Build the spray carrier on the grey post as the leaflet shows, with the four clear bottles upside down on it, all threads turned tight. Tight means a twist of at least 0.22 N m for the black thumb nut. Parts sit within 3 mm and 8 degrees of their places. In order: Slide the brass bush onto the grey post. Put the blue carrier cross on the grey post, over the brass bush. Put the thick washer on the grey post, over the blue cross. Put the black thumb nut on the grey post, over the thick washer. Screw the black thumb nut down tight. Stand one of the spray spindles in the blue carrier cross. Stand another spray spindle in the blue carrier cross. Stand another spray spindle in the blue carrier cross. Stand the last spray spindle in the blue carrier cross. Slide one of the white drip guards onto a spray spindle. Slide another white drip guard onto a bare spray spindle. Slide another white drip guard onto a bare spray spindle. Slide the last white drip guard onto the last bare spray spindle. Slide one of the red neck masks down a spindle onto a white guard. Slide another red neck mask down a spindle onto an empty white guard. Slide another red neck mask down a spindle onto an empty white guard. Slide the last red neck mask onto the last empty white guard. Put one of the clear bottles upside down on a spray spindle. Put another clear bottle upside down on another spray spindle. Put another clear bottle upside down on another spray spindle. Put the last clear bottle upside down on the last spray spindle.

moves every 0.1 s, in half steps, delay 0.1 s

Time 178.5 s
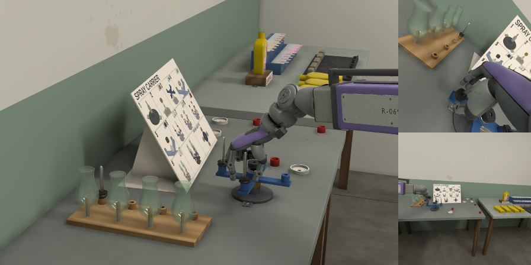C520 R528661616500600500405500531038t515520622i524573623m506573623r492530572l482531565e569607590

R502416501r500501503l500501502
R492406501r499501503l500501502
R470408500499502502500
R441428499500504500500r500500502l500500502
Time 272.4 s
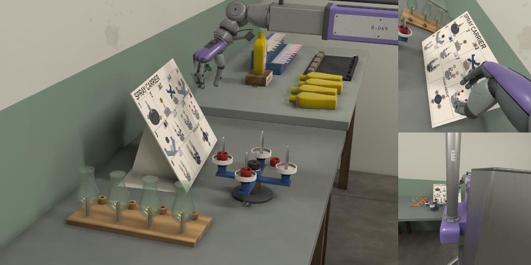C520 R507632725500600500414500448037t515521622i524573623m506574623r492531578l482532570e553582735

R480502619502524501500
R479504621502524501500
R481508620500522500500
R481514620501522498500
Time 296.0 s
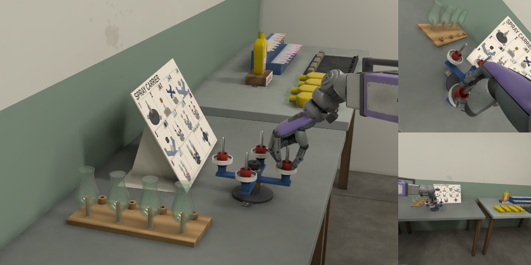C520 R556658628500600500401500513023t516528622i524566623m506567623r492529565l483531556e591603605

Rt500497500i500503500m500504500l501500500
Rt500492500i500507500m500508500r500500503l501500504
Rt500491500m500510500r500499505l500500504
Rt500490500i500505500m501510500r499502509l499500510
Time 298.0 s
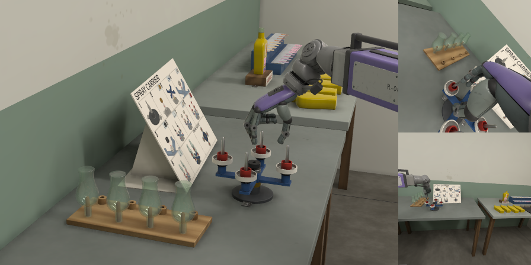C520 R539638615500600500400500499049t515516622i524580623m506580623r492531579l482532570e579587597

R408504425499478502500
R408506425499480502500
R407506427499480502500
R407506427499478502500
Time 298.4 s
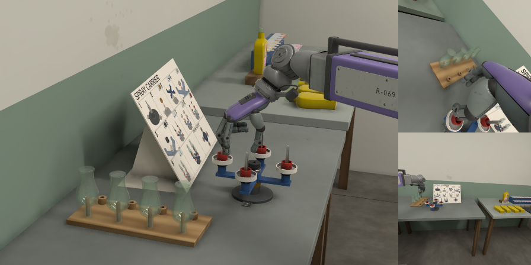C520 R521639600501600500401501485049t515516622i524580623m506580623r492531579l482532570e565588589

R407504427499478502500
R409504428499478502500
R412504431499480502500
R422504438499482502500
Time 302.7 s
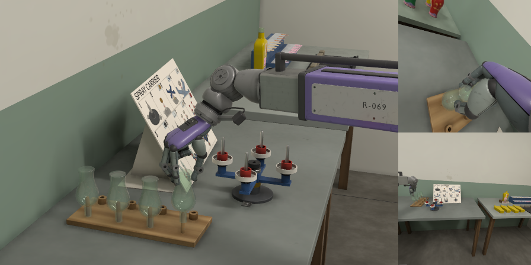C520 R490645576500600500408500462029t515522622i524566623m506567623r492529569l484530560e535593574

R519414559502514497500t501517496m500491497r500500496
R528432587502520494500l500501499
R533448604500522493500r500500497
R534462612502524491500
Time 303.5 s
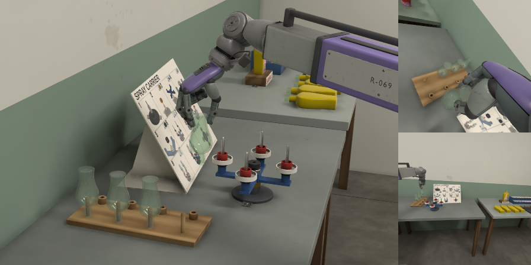C520 R500622610508600500401508487028t515523622i524565623m506567623r492528565l483531557e541571600

R535474615502524491500
R534476609502524491500
R531476600500522493500
R527480585502518494500
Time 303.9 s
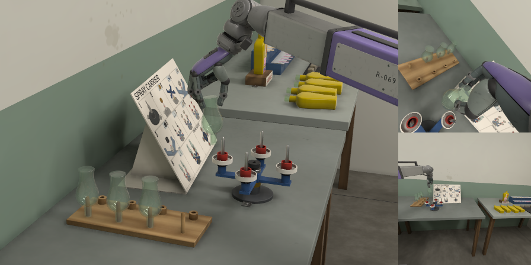C520 R506618629512599498401513501028t515523622i524565623m506567623r492528565l483531557e542568613

R522484568501514496500
R515488543501510496500
R509494522501506498500
hold
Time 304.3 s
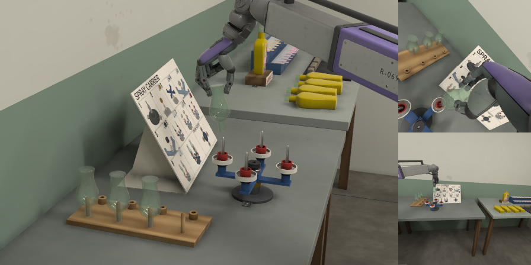C520 R510615643516599497402516511028t515523622i524565623m506567623r492528565l483531557e544564624

hold
hold
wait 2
R500496497
hold
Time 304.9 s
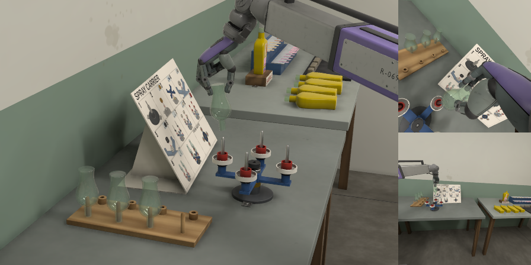C520 R510615644516599497402516512028t515523622i524565623m506567623r492528565l483531557e544564624

hold
hold
R501516496500500497500
R501530496
R501534496
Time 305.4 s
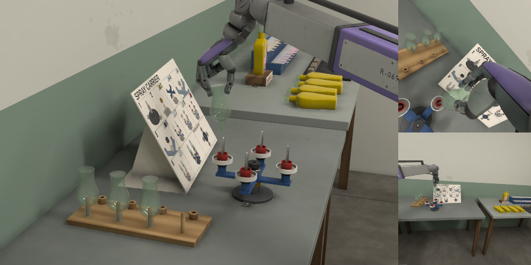C520 R510617643517599497402517512028t515523622i524565623m506567623r492528565l483531557e544565624

R501528498501500498500
R502528497
R502532497
R501536498
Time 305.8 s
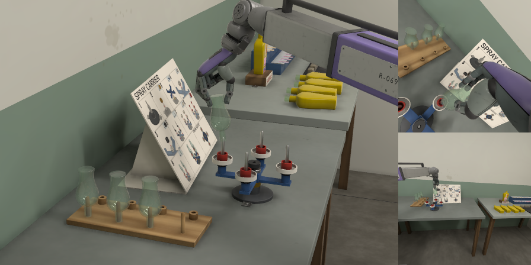C520 R510623643518598497402518512028t515523622i524565623m506567623r492528565l483531557e543570624

R499534502
R497526500
R498518499
R501512498t500517495r500501498
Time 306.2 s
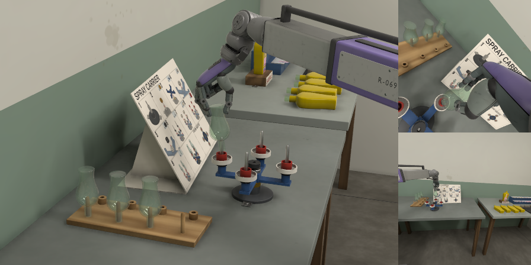C520 R510629643518598497402518512028t515523622i524565623m506567623r492528565l483531557e543576624

R501508498
R503504500500500503500
R504500498502500507500
R510498497503500510500
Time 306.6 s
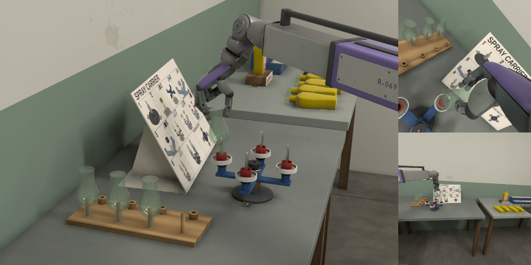C520 R510631643516599498402516512028t513523622i524565623m506567623r492529564l483531557e544578623

R512498494503500510500
R514500495503500510500
R512502494503500510500t503516495m500490496
R510502497
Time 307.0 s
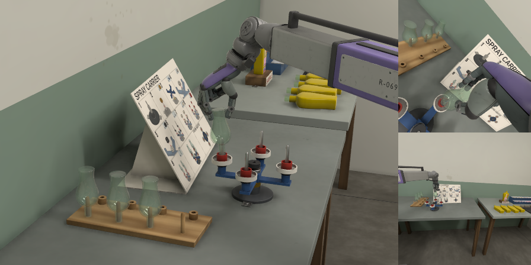C520 R512631642509600500401509513028t513523622i524565623m506567623r492529564l483531557e549580621

hold
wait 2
R502494497
R505484496
R504470498
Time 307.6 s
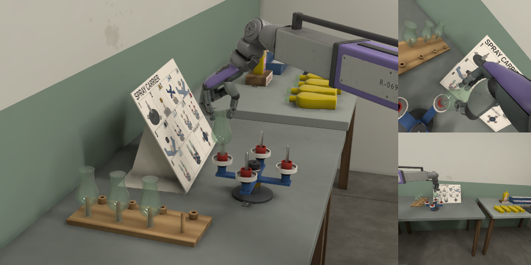C520 R513631642508600500401508513028t514523621i524565623m506567623r492529564l483531557e550579621

R503456500
R500446500
R498444499
R490448503497500490500
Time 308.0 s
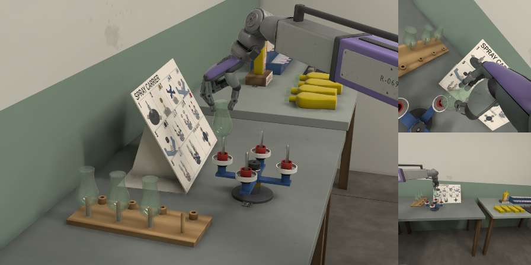C520 R513623642508600500401508513028t514523621i524565623m506567623r492529564l483531557e550571621

R482456504494500481500
R484466505495500484500
R492478501
R500488500
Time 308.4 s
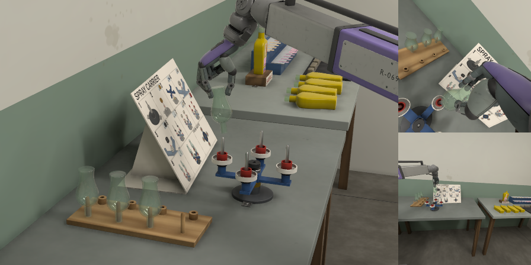C520 R510616643517599497402517512028t514523621i524565623m506567623r492529564l483531557e544565624

hold
hold
hold
R501514498502500501500
R500530500503500502500
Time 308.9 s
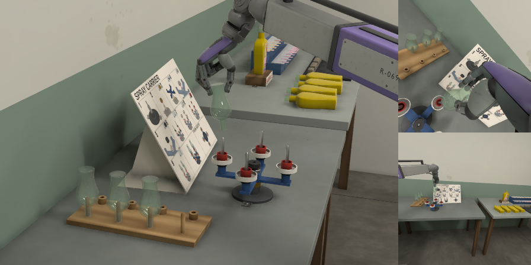C520 R510615643517598497402517512028t514523621i524565623m506567623r492529564l483531557e543564624

R500534500t503516496
R502528501
R503528500
R503532500
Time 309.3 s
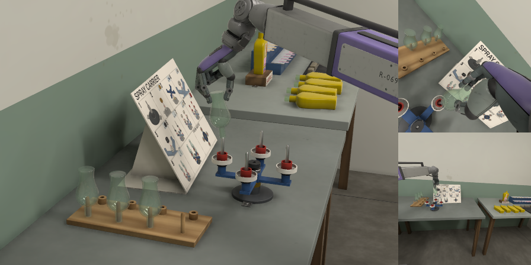C520 R510621643516599498402516512028t515523622i524565623m506567623r492529564l483531557e544569623

R501536498
R498534499
R498526499
R498520499
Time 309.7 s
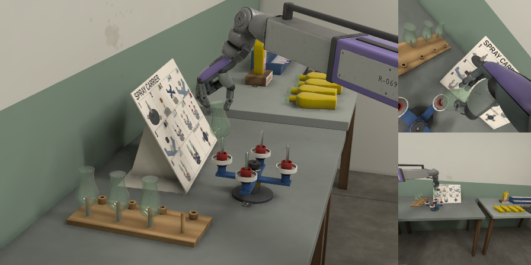C520 R510628643516599498402516512028t515523622i524565623m506567623r492529564l483531557e544576623

R500512500
R500506500502500501500
R501502498502500504500
R505500496502500507500
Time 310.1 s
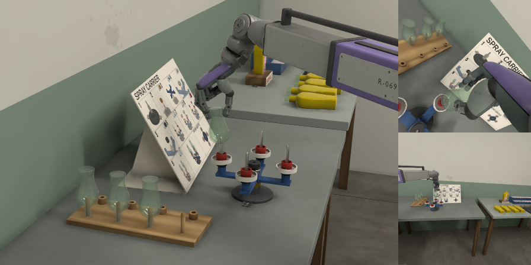C520 R510631643516599499402516513028t515523622i524565623m506567623r492529564l483531557e544578623

R508500496503500510500
R511500495503500510500
R514500495503500510500
R514500495504500508500
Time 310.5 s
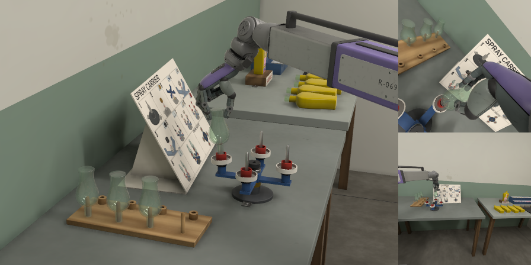C520 R511631643510599500401510513028t515523622i524565623m506567623r492529564l483531557e548580621

R511500495
R505500496500500503500
hold
hold
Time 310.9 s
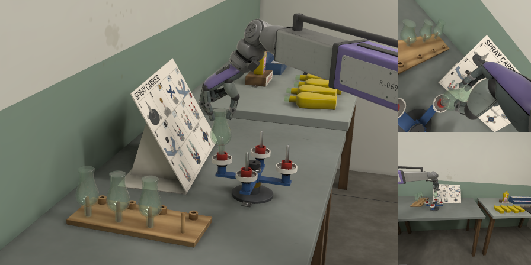C520 R512632642507600502401507513028t515523622i524565623m506567623r492529564l483531557e550581620

Rt501517496
R503498500502500501500
R512506497502500507500
R521512495505500514500t501512497i499495499m500493498
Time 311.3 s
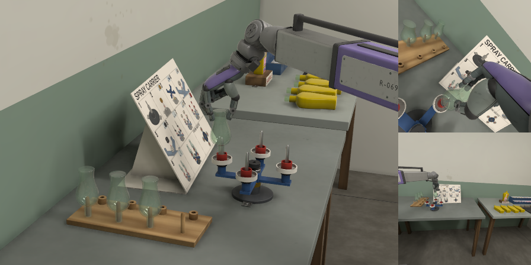C520 R512632642507600502401506513028t515523622i524565623m506567623r492529564l483531557e550581620

R519514494t500504499i500498500m500498499r500500499
R510508497502500507500t500499500i500501500m500501500r500500501l500499500
Rr499500500l499500500
Rt500499500i500501500m500501500r500500499l500501500
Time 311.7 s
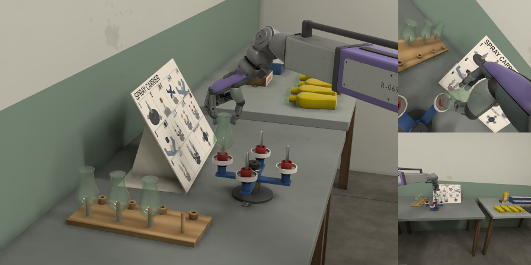C520 R515634642500600504401500513030t515522622i524566623m507568623r493529564l483531557e556584619

Ri500501500r500500499l500501500
Rt500497500i500503500m500503500l501500500
R501500498t500494500i500509500m500508500r500500503l501499504
Rt500492500i500512500m500510500l500500509
Rt500495500i500510500r499501509l500500506
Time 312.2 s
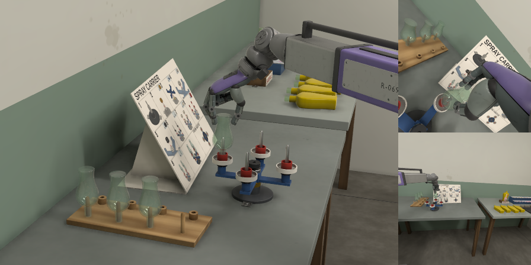C520 R515635642500600504401499513037t515519622i524569623m507572623r492528565l483531557e556584619

Rt500499500r499501506l500501509
Rl500501505
Rr500501503l500502504
R501500498r500501503l500501502
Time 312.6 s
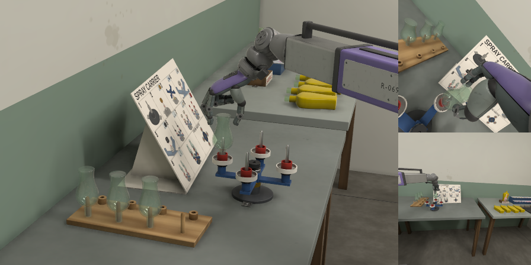C520 R515635642500600504401499513050t514515622i524579623m507580623r492530573l482531566e556585619

Rr500501503l500501502
Rr500501503
R500492500l500500503
R500482500
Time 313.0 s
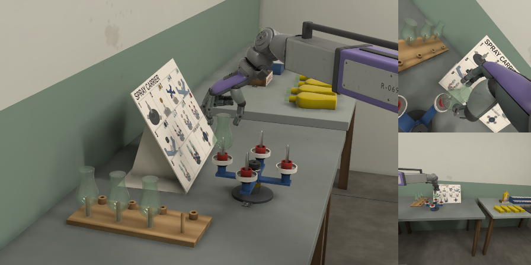C520 R515635642500600504401499513050t514515622i524579623m507580623r492531577l482532568e556585619

R501464498
R499448494
R487448478500494500500
R463468448498486499500
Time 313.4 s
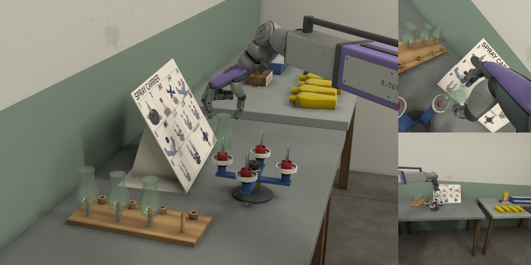C520 R515629642500600504401499513050t514515622i524579623m507580623r492531578l482532570e556580618

R442494423498480499500
R431514408498478499500
R429526404497476500500
R429530404497476500500
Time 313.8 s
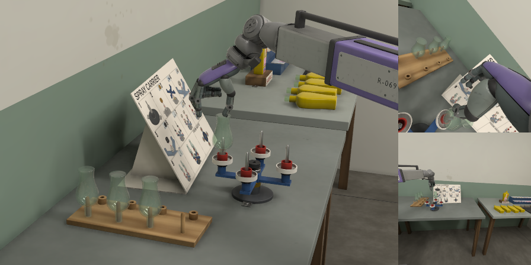C520 R506627629500600503400500502050t514515622i524579623m507580623r492531578l482532570e548578610

R428530402497474500500
R429528404497476500500
R429528404497476500500
R429528404499476502500
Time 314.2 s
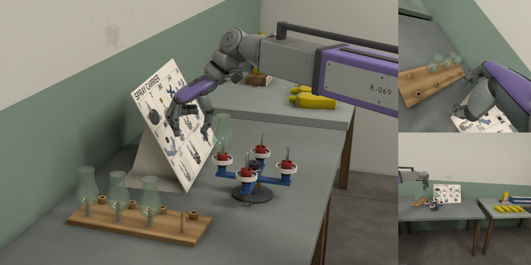C520 R492633610500600502401501485050t514515622i524579623m507580623r492531578l482532570e536583599

R430530406497476500500
R435528410497476500500
R444524421497480500500
R452518433499482502500
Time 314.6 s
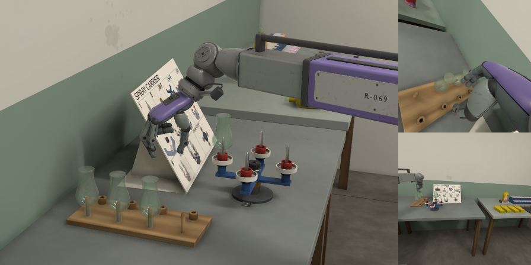C520 R479639592501600501405501470050t514515622i524579623m507580623r492531578l482532570e523587588

R469514455499488502500
R485506477
hold
hold
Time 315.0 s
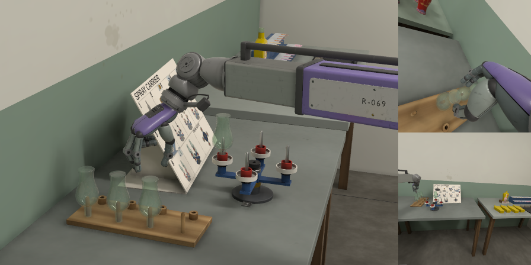C520 R472642582500600501408500462050t514515622i524579623m507580623r492531578l482532570e516590581

hold
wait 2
R502496504
hold
hold
